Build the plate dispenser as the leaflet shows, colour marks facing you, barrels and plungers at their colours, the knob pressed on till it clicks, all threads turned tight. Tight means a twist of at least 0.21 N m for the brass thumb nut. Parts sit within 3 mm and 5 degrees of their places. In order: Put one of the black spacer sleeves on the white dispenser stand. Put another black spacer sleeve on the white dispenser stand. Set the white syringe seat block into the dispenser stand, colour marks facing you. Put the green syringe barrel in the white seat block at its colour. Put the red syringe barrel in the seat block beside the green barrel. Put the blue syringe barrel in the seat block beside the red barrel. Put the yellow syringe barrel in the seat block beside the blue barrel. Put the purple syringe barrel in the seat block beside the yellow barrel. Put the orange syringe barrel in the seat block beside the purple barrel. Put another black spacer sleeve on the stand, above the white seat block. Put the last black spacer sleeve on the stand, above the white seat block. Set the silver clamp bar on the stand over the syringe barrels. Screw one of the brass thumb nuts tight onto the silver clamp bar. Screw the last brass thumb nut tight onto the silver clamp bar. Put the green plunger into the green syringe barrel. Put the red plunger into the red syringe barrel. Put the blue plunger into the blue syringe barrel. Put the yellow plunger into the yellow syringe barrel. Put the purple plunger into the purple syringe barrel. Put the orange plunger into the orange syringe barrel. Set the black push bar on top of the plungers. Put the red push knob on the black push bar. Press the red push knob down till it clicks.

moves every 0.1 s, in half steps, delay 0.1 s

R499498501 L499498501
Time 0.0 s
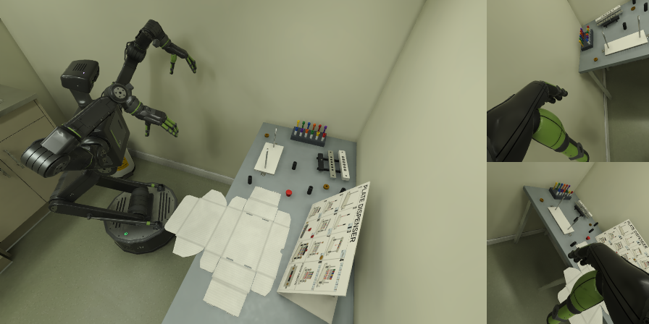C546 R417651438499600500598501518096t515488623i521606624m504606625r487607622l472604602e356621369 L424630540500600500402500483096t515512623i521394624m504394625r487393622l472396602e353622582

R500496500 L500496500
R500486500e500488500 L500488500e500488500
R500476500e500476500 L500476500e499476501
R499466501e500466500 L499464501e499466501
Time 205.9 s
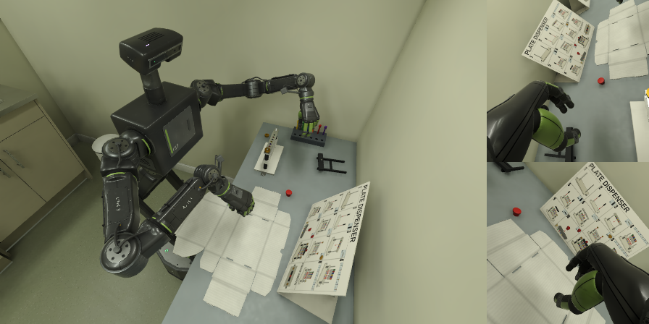C546 R501680364499600500599501489027t515517624i515576625m506543574r490540566l479539559e431639305 L572663458500600500479500598036t515479624i524427625m506428625r490460566l479461559e516645523

B502499517
B504498535
B506497550
B507497558
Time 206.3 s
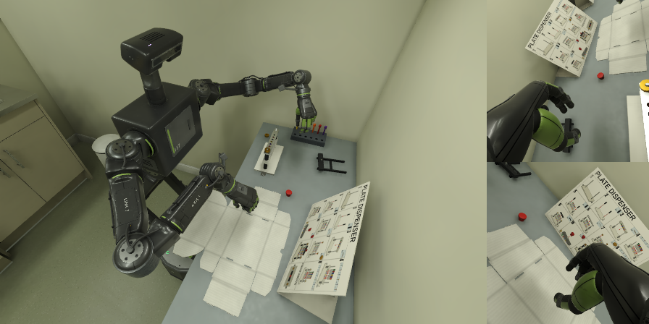C546 R510680372499600500600501501027t515517624i515576625m506543574r490540566l479539559e444639305 L570663474500600500468500595036t515479624i524427625m506428625r490460566l479461559e508645530

B507497561
B507497558
B506498549
B504499533
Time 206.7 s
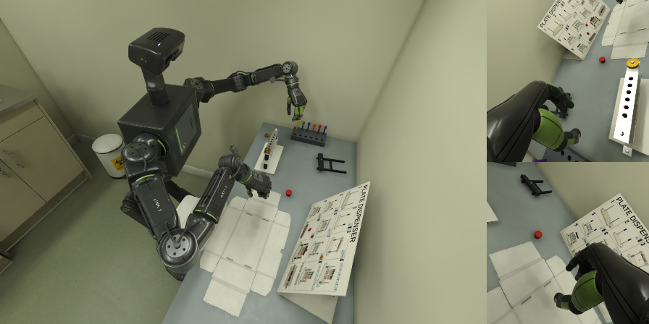C546 R520680385499600500599501516027t515517624i515576625m506543574r490540566l479539559e468639309 L564663494500600500454500589036t515479624i524427625m506428625r490460566l479461559e492645542

B501499515
hold
hold
L497496497
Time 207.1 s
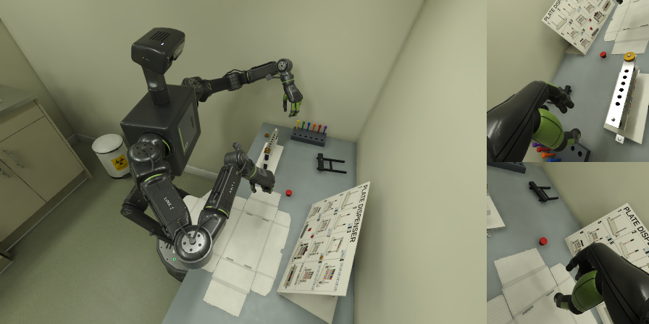C546 R521680387500600500598501519027t515517624i515576625m506543574r490540566l479539559e471639309 L562663497500600500451500587036t515479624i524427625m506428625r490460566l479461559e489645543

hold
hold
hold
hold
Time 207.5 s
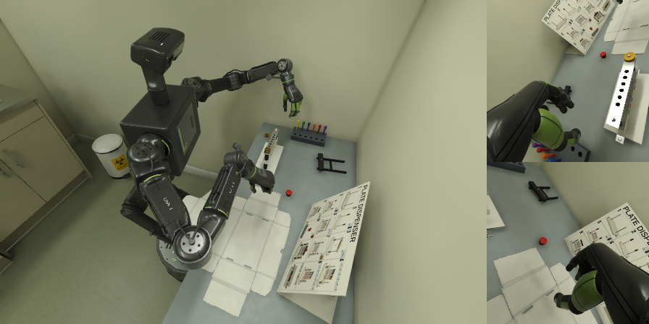C546 R522680387499600500598501519027t515517624i515576625m506543574r490540566l479539559e471639310 L562663497500600500451500587036t515479624i524427625m506428625r490460566l479461559e489645543

L492508503500494500500
L485524511500488500500
L477544522500480500500
L470560530500474500500
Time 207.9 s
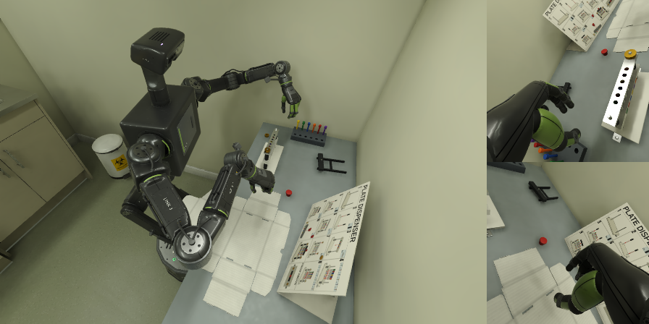C546 R522680387499600500598501519027t515517624i515576625m506543574r490540566l479539559e471639310 L559670501500600500442500581036t515479624i524427625m506428625r490460566l479461559e483645547

L464570534499470499500
L462574536500468497500
L462576536501466499500
L462578536500466500500
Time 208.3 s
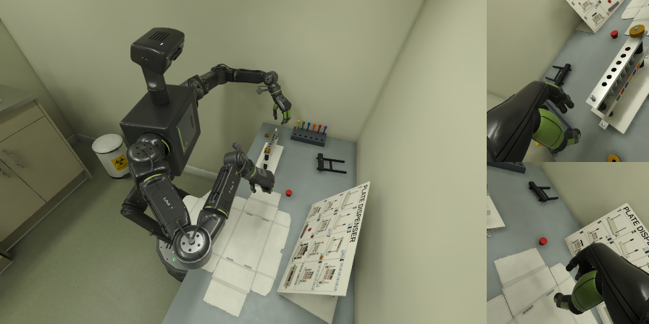C546 R521680387499600500598501519027t515517624i515576625m506543574r490540566l479539559e471639309 L552685508500600500425500566036t515479624i524427625m506428625r490460566l479461559e466638556

L462578536500466500500
L464576537500466500500
L466572534500468497500
L469564531500472497500
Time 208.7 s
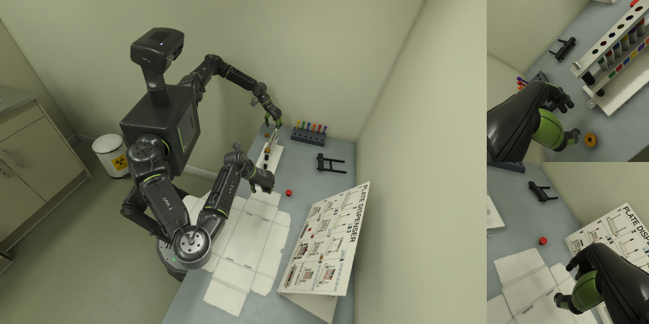C546 R522680387499600500598501519027t515517624i515576625m506543574r490540566l479539559e471639309 L543705517501600499410501543036t515479624i524427625m506428625r490460566l479461559e459627559

L476548524500478500500
L482530514500486500500
L490512505
L497502500500498500500
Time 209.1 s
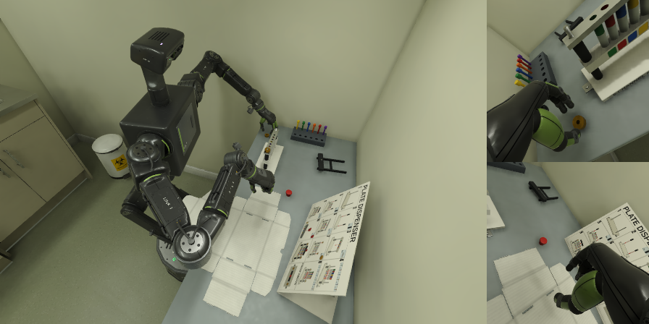C546 R522680387499600500598501519027t515517624i515576625m506543574r490540566l479539559e471639310 L540711520501600499406501535036t515479624i524427625m506428625r490460566l479461559e459625559

L499498499
hold
L499498499
L499506499
L499516499
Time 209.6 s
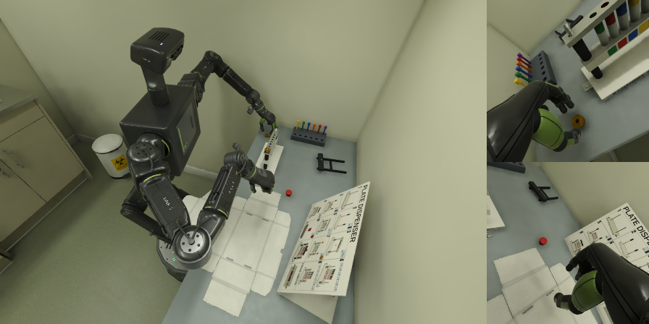C546 R522680387499600500598501519027t515517624i515576625m506543574r490540566l479539559e471639310 L541711520500600499406501535036t515479624i524427625m506428625r490460566l479461559e459626559

L499526499
L499528499t500496500i499505500m500505500
L499520499
L499510499i500505500m500505500
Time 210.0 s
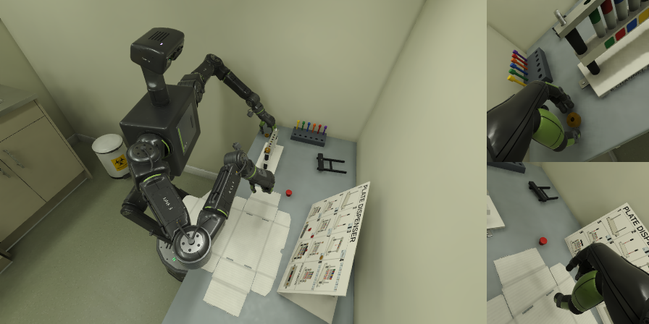C546 R522680387499600500598501519027t515517624i515576625m506543574r490540566l479539559e471639310 L541718520500600499406501535030t515476624i524431625m506431625r490460566l479461559e460630559

L499504499t500497500i500505500m500505500
Lt500497500i500505500m500505500
Li500505500m500505500
Lt500497500i500505500m500505500
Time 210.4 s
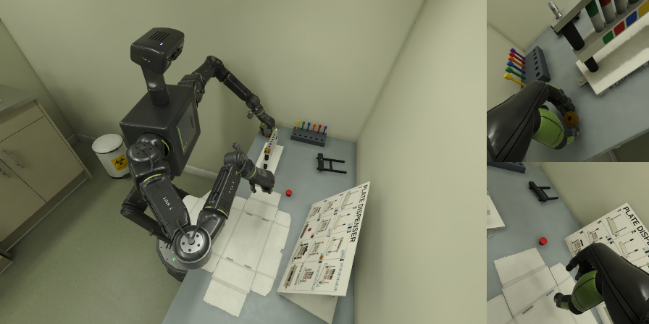C546 R522680387499600500598501519027t515517624i515576625m506543574r490540566l479539559e471639309 L541719520500600499406501535023t515474624i524436625m506437625r490460566l479461559e460631559

Lt500499500i500501500m500501500
L499494499501498499500t500491498i499503499m500503498r500500498l500500499
L497480497501496499500t501484496i499505498m500505497r500500497l500500497
L496462496500494500500t501483495i499507497m500507496l501500497
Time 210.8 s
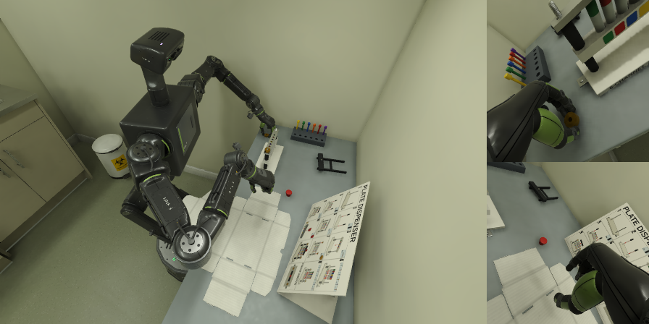C546 R522680387499600500598501519027t515517624i515576625m506543574r490540566l479539559e471639310 L541718520501600499406501534021t515473624i524437626m506438625r490460565l479461559e460630559

L492436490500486500500t502483495i499509497m500508497r500500497
L486416482500480500500r500500497l501499498
L478408467500476500500t501485496l501500498
L476408454500474500500r500500497l500500498
